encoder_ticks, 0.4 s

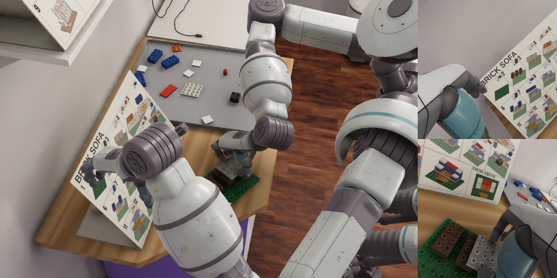R joints 128 -4 -97 119 63 -109 136, 482 236 34, 0 2 -100, 96 -27 -1, 33, tips 23 20 137, 25 91 134, 9 56 79. L joints 53 75 27 108 79 -100 12, 578 605 303, 0 0 -100, -100 0 0, 119, tips 21 14 152, 30 -130 154, 6 -130 154. Torso joints 291. Base. Camera 107 1064 1183, 32 -58 -75, -87 -49 1
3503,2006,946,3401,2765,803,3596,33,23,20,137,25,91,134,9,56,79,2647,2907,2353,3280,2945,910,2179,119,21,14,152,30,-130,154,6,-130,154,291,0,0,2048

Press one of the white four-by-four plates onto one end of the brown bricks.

3490,2003,920,3391,2751,819,3598,18,25,42,132,28,73,128,9,56,79,2648,2909,2347,3276,2946,914,2178,119,21,14,152,30,-130,154,6,-130,154,291,0,0,2048
